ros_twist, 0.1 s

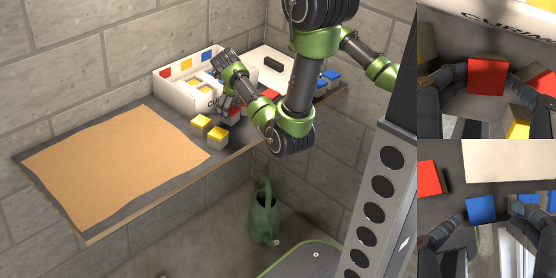R 394 -207 92, 25 -25 -94, 0 -97 26, 66, tips 0 -42 145, 12 41 146, -12 41 146. L 479 49 45, 10 1 -99, 17 -99 0, 46, tips 0 32 145, 12 -31 146, -12 -31 146. Base. Camera -476 1037 1025, 57 -53 -63, -67 -74 1

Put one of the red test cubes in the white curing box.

right_twist: {linear: {x: 0.000, y: 0.000, z: 0.000}, angular: {x: 0.00, y: 0.00, z: 0.00}}
right_gripper: {position: 0.067}
right_thumb: {thumb_x: 0.000, thumb_y: 0.000, thumb_z: 0.000}
right_index: {index_x: 0.000, index_y: 0.000, index_z: 0.000}
right_middle: {middle_x: 0.000, middle_y: 0.000, middle_z: 0.000}
left_twist: {linear: {x: -0.001, y: 0.022, z: 0.008}, angular: {x: 0.00, y: 0.00, z: 0.00}}
left_gripper: {position: 0.031}
left_thumb: {thumb_x: 0.000, thumb_y: -0.017, thumb_z: -0.006}
left_index: {index_x: 0.000, index_y: 0.000, index_z: 0.000}
left_middle: {middle_x: 0.000, middle_y: 0.011, middle_z: 0.000}
cmd_vel: {linear: {x: 0.000, y: 0.000}, angular: {z: 0.00}}
